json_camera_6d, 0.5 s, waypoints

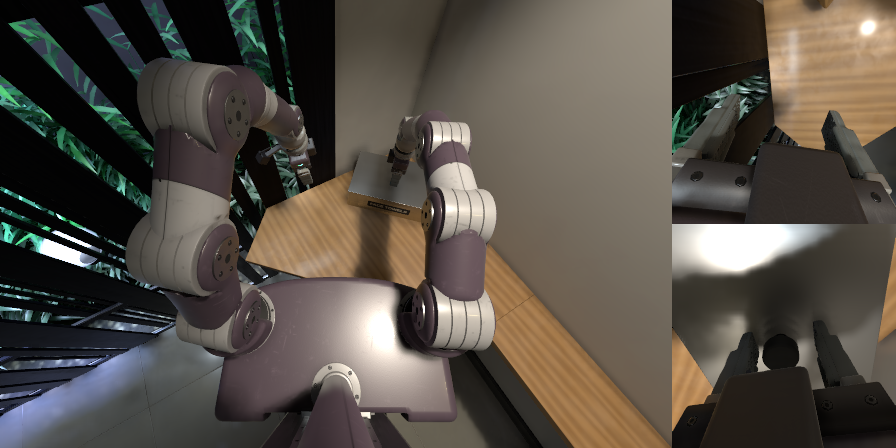R 223 -180 932, 0 45 90, 28 -86 43, 60. L -96 -173 747, 5 20 98, 24 95 -21, 88. Base. Head 0 63. Camera 1661, 0 -45 -89
{"right": {"position": [0.223, -0.180, 0.932], "rotation": [-0.960, -0.250, 0.128, 0.281, -0.859, 0.427], "gripper": 0.060}, "left": {"position": [-0.096, -0.173, 0.747], "rotation": [0.968, -0.250, -0.001, 0.244, 0.946, -0.212], "gripper": 0.088}, "base": [0.000, 0.000, 0.000], "head": [0.003, 1.098]}

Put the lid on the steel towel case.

{"right": {"position": [0.223, -0.186, 0.916], "rotation": [-0.960, -0.251, 0.127, 0.281, -0.859, 0.427], "gripper": 0.073}, "left": {"position": [-0.096, -0.173, 0.746], "rotation": [0.968, -0.249, 0.000, 0.244, 0.947, -0.210], "gripper": 0.088}, "base": [0.000, 0.000, 0.000], "head": [0.003, 1.098]}
